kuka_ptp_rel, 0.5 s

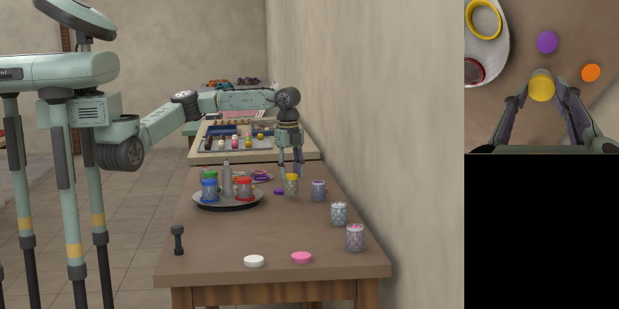R joints -65 105 87 91 -105 -92 34, 741 170 90, 0 0 -100, 87 49 0, 47. Torso joints 619. Base. Camera 599 -1694 539, -2 98 -20, 100 1 -5

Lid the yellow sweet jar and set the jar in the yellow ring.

PTP_REL {A1 -0.64, A2 0.85, A3 -0.38, A4 0.32, A5 -0.89, A6 -0.24, A7 0.69}
GRIP(37.9)
